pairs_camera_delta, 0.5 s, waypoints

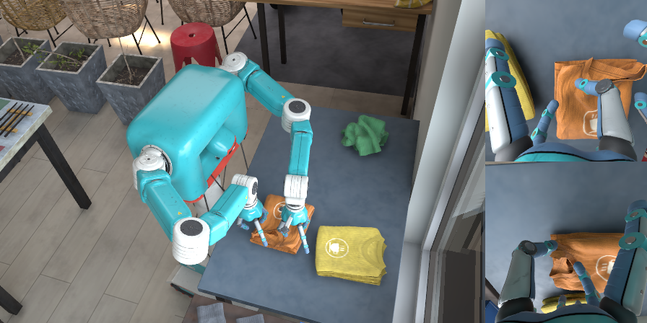R 39 213 1554, 16 64 75, 91 -39 14, 39, tips 0 -26 123, 96 0 108, 0 26 123, -96 0 108. L 169 233 1516, 4 74 67, -93 27 -24, 39, tips 0 27 123, 96 0 109, 0 -26 123, -96 0 108. Base. Camera 1369, -12 -66 -74

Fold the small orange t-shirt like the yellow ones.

R: position x=+2 y=+33 z=+25 rotation rx=+2.3 ry=+3.6 rz=-3.5 grip=+1 thumb thumb_x=+0 thumb_y=+0 thumb_z=+0 index index_x=+0 index_y=+0 index_z=+0 middle middle_x=+0 middle_y=+1 middle_z=+0 ring ring_x=+0 ring_y=+0 ring_z=+0 | L: position x=+9 y=+34 z=+25 rotation rx=-1.9 ry=-3.0 rz=+3.0 grip=+1 thumb thumb_x=+0 thumb_y=+0 thumb_z=+0 index index_x=+1 index_y=+0 index_z=+0 middle middle_x=+0 middle_y=-1 middle_z=+0 ring ring_x=+0 ring_y=+0 ring_z=+0 | base forward=+0 left=+0 turn_left=+0.0
